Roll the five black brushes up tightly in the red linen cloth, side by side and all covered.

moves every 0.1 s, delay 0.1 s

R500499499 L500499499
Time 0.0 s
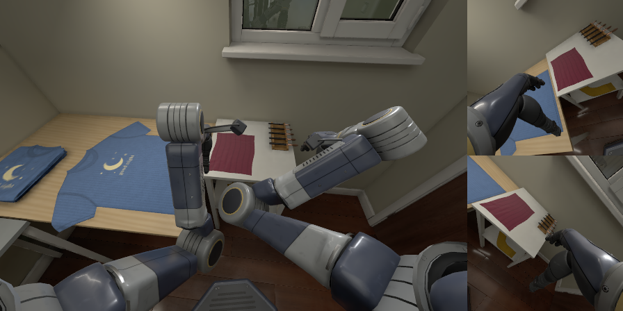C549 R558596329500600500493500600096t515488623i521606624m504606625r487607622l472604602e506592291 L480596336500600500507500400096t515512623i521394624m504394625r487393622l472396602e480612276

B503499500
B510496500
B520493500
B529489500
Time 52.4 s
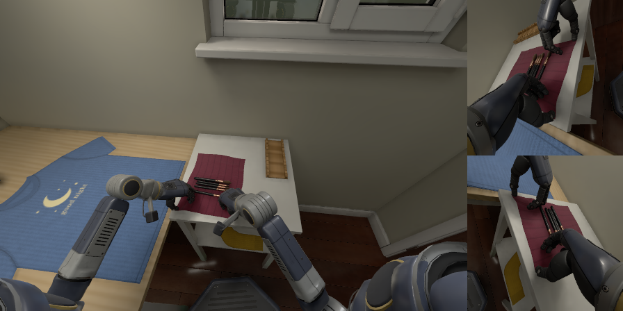C549 R496650315500600500443500582038t515520624i524574625m506574625r490540566l479539559e555633239 L452650322500600500418500443039t515480624i521427625m504427625r488425622l472424609e407621240

R500502500t500505500i500495500m500495500 Lt500496500i500504500m500504500r500505500l500505500
R500502501 L502501500
R499502502i500495500m500495500 L503501501t500496500i500504500m500505500r500505500l500505500
R499502503t500505500i500494500m500495500 L502501501t500496500i500504500m500505500r500505500l500505500
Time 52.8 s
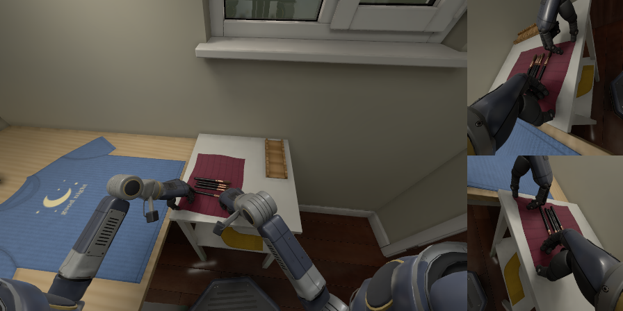C549 R496650315500600500443500582032t515523624i524570626m506570626r490540566l479539559e556633241 L453650323500600500418500443033t515477624i521429625m504430625r488430622l472428609e407621240

R499502502i500494500m500495500 L502501501i500504500m500505500r500505500l500505500e497497503
R499502502t500504500i500494500m500495500 L502501501t500497500i500504500m500505500r500505500l500505500
R499502502t500505500i499493500m500495500 L502501501t500497500i500504500m500505500r500505500l500505500
R499502502t500505500i499493500m500495500 L502501501t500496500i500504500m500505500r500505500l500506500
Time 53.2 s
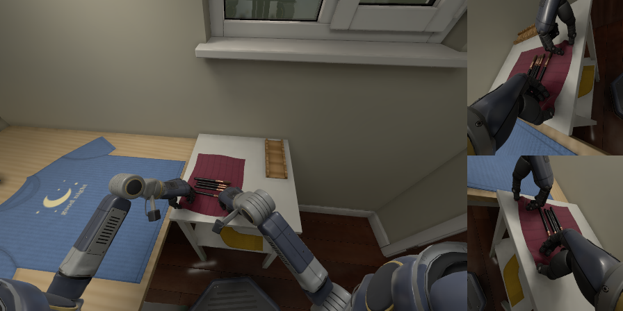C549 R495650316500600500443500582022t515527624i524564626m506564626r490540566l479539559e561633246 L454650323500600500418500443024t515474624i521434625m504436625r488436622l472434609e406620241

R499502502t500505500i500493499m500495500 L502501501t500496500i500504500m500505500r500505500l500506500
R499502502t500505500i500492499m500494500 L502501501t500496500i500504500m500505500r500505500l501506500
R499502501t500505500i500492499m500494500 L502501501t500496500i500504500m500505500r500505500l501506500
R499502501t500505500m500494500 L502501501t500496500i500504500m500505500r500505500l500506500
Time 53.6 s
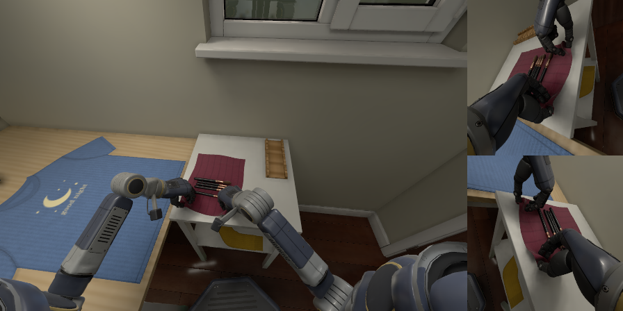C549 R495650317500600500443499582009t515533625i524557626m506558626r490540566l479539559e563632249 L455650324500600500418500443015t515470624i521439625m504442625r488442622l472442609e406620242

R499502502t500505500i499493500m500494500 L502501501t500496500i500504500m500505500r500506500l500506500
Rt500505500i499494500m500494500 L502501501t500496500i500504500m500505500r500506500l500506500
R500502502t500505500i500495499m500494499 L502501501t500495500i500504500m500505500r500506500
R499502502t500506500i500496499m500499500 L502501501t500495500i500504500m500505500r500505500
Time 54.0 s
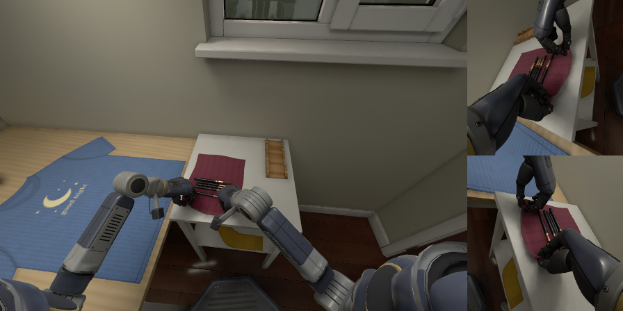C549 R494650318500600500443499582000t515538625i524551626m506551626r490540566l479539559e564632252 L456650324500600500418500443005t515465624i521444625m504447626r487449622l472449610e406620243

Rt501507499m500498499 L502501501t500495500i500505500m500505500
R500503501t502515495i498494498m500493497r500500498l500500499 Lt499494500i500505500m500505500
Rt503522491i496490496m499489494r500500497l500500497 Lt499493499i500505499
Rt503526489i495488495m498487493r500500497l501500497 Lt499493499i500506498
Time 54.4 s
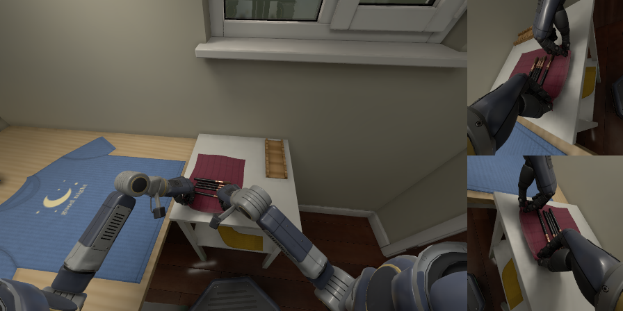C549 R494650319500600500443500582000t515538626i524549625m507550626r490540565l478540559e565631254 L456650325500600500418500443000t516462625i521448626m504452626r487453622l472451609e406620244

Rr500500497 Lt500490497m500503498
Rr500500497l501501498 Lt501482494i499509497m500505497
Rm496489494r500500497l500501498 Lt502475489i498513495m501507496
Rr500500497l500500498 Lt502475489
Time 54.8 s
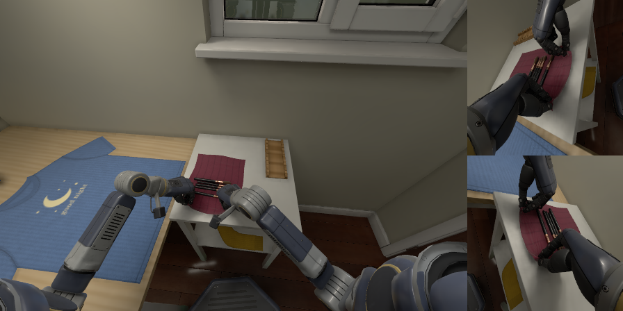C549 R494650319500600500443500582000t514538625i521549625m508550626r490540561l479540555e565631254 L456650325500600500418500443000t516461625i522448626m503452626r488453622l472451609e406620244

Rm499489494r500500497l500500498 Li498514494
Rl500501498
Rr500501498l500501498
Rl500501498
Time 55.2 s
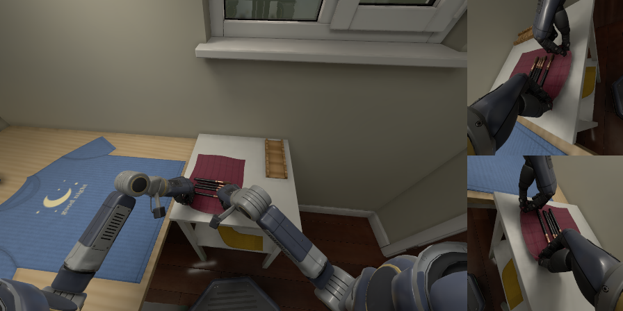C549 R493650319500600500443500582000t514538625i521549625m504547625r490540558l479541553e565631254 L456650325500600500418500443000t515461625i521448626m505452626r488453622l472451609e406620244

Rr500501498
Rr499501499
Rr499501499
Rr499502499
R501501501 L500500501
R503495507 L500494508
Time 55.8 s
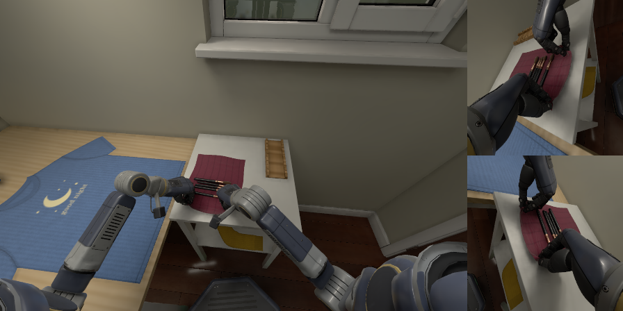C549 R493650319500600500443500582000t514538625i521549625m504547625r490542556l478542551e565631254 L456650325500600500418500443000t515461625i521448626m505452626r488453622l472451609e406620245

R505488514 L501487514
R506485516 L502484517
R506486517 L502487518
R506490519 L502491520m500508496
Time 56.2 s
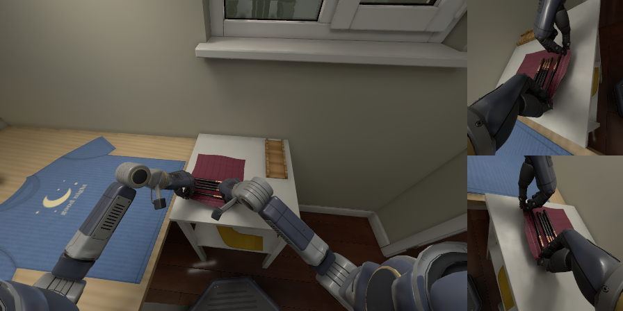C549 R495646323500600500443500582000t514539625i521550625m504547625r489543556l478542551e568629262 L457646330500600500418500443000t516461625i521448626m505452626r488453622l472451609e403617251

R506494521 L503494522
R506497524 L503497524
R506499525 L503499525t502476490
R506501524 L504501525
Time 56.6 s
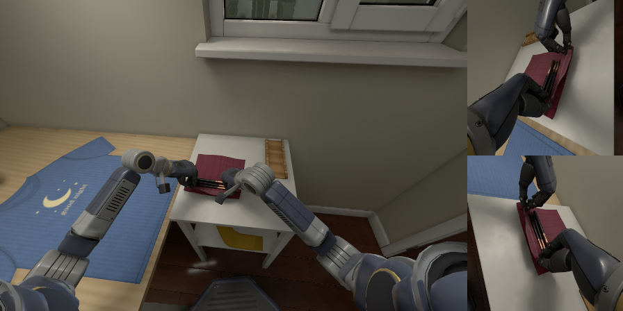C549 R497643332500600500443500582000t514539625i521550625m504547625r489543556l478542551e570625271 L458643339500600500418500443000t516460625i521447626m503452626r488453622l472451609e403613261

R506503521 L504503522
R504507513 L501506514
R503509505 L499509505e500498503
R502506500 L499506501
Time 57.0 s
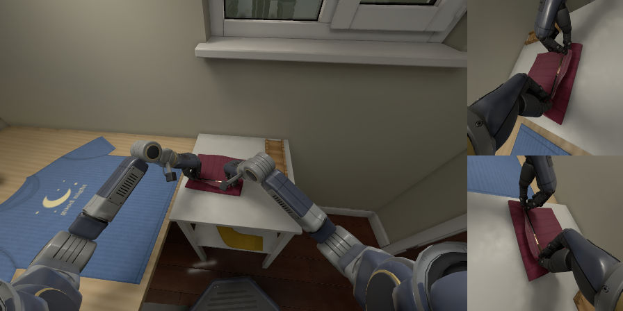C549 R499644342500600500443500582000t514539625i521550625m504547625r489543556l478542551e571623276 L460644348500600499418500443000t516460625i521447626m503452626r488453622l472451609e404610269

R501502499
hold
hold
hold
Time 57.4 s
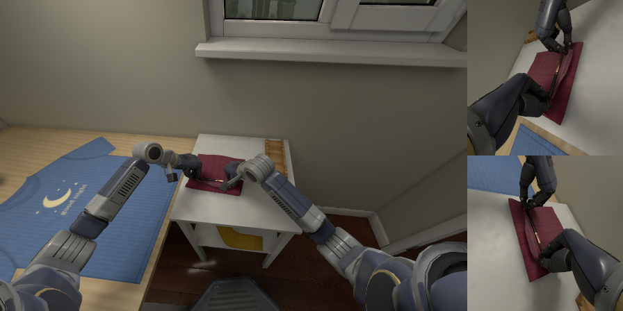C549 R499646342500600500443500582000t514539625i521550625m504547625r489543556l478542551e571623275 L460646350500600500418500443000t516459625i521447626m503452626r488453622l472451609e404609269

hold
hold
hold
Rt503525490 Lt502478490i499515494m502506496r500499500
Rt502514495i501495498m502500498r500499502l500499501 Lt501489495i500505497m501498499r499492501l499494501
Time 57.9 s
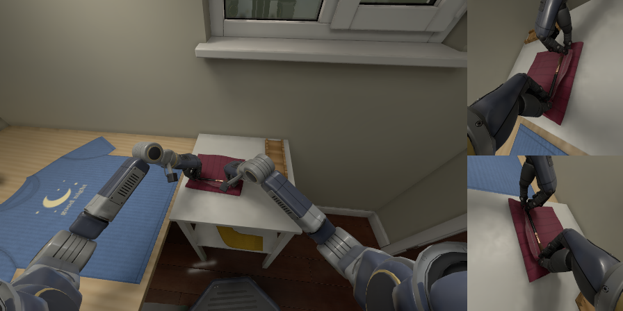C549 R499646342500600500443500582000t514539625i521550625m504547625r489543556l478542551e571623275 L460646350500600500418500443000t516459625i521447626m503452626r488453622l472451609e404609269

Rt501494499i504513501m503516501r500498506l501498506 Lt500508499i500490500m500486500r499483502l498484501
R501499499t501482499i503523500m502525500r501496507l500499506 Lt499520500i499483500m500477500r500476500l499478500
R501499499t500479499i501523499m501523500r500499507l500499504 Lt499524501i499480499m500481500r501483499l501481499
Rt500485500m500513500l500500502 Lt499515500i500487499m500487499r501493498
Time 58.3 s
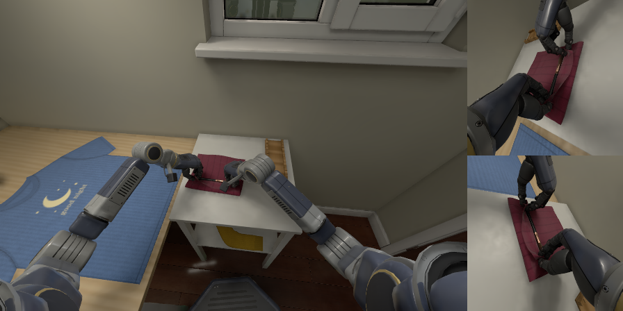C549 R499646342500600500443500582012t515534624i524560626m506561625r490541561l478540556e571623275 L460646350500600500418500442012t516466624i521438626m504439626r487437623l471436610e404609269

Rt500495500i500505500r500500502l501500502 Li500495499r500495499l501494499
Rr500500502
Rr500500501 Lr500497500
Rl500499501
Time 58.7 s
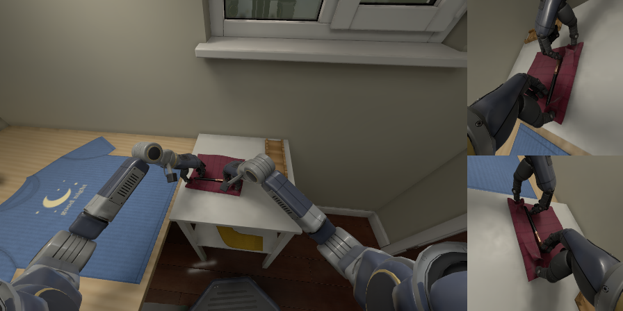C549 R499646343500600500443500582040t515519624i524574625m506574625r490540565l478540558e571623275 L460646350500600500418500442039t515480624i521426625m504426625r487427622l472424609e404609269

Lt500499501m500500501
Ri500501500
R500499499 L501498499
R500498499 L500497499
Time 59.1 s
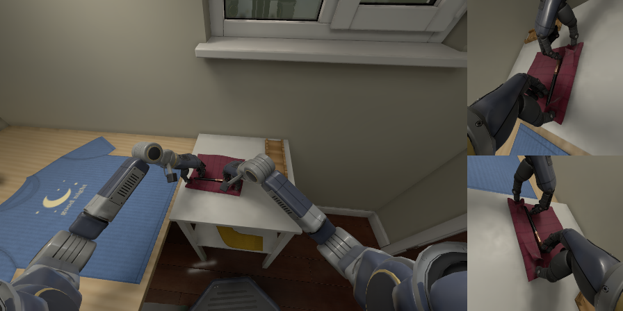C549 R499646342500600500443500582039t515520624i524574625m506574625r490540566l478539559e571623275 L460646350500600500418500442039t515480625i521426625m504426626r487426622l472424609e404610269

R500495499e503497505 L500495499
R501491499 L500491499
R502487501500501500500 L501487500
R502484506500503500500 L502484506500498500500
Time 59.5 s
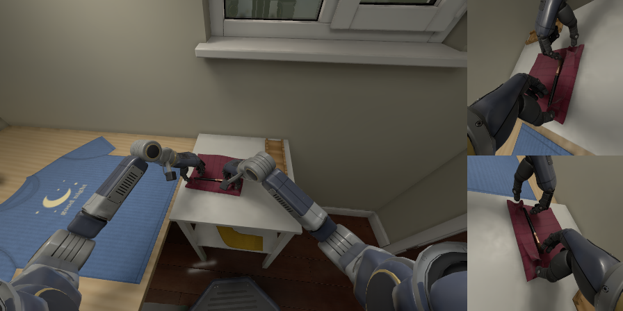C549 R499643343500600500443500582039t515520624i524574625m506574625r490540566l478539559e572622277 L460643350500600500418500442039t515480625i521426625m504426626r487426622l472424609e403609269

R504484513500505500500 L502485514500495500500
R507491524500510500500 L502491525500490500500
R509498533500513500500 L504498534500486500500
R511500537500515500500 L504500537500485500500
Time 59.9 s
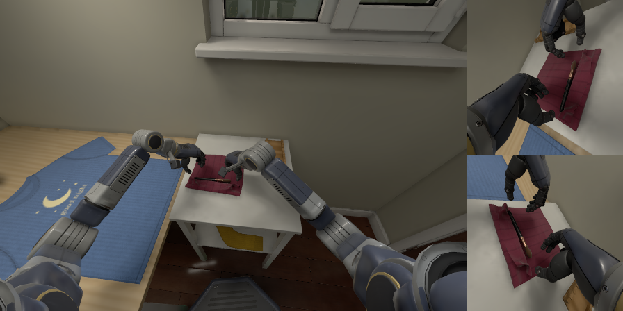C549 R501638351500600500453500588039t515520624i524574625m506574625r490540566l478539559e571619283 L461638358500600500425500434039t515480625i521426625m504426626r487426622l472424609e404605275

R511500537501515500500 L504500537501485500500
R511500535501515500500e495487518 L504500537501485500500e514486524
R510501533501514500500 L503502534501486501500e514485523
R508506526501511500500 L502506526501489501500
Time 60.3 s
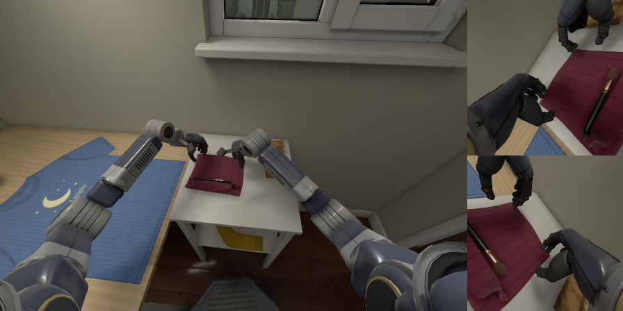C549 R506639367500600500474500597039t515520624i524574625m506574625r490540566l478539559e568613291 L462639375500600499442499419039t515480625i521426625m504426626r487426622l472424609e410600286

R505511516501507500500 L502510517501493500500
R503514507 L501514508501496500500
R501514501500501500500 L500515501
R500509499 L500509499
